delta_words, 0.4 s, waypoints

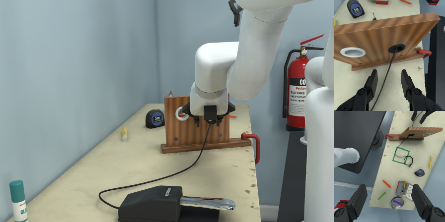R 293 -2 1332, -15 97 -19, -98 -17 -11, 89. L 108 258 1032, 3 72 69, 100 -1 -4, 50. Camera 373, -1 22 98, 100 4 0

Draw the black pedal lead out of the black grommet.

R right 0 L right 7 down 37 away 36 ccw 11 tipleft 1
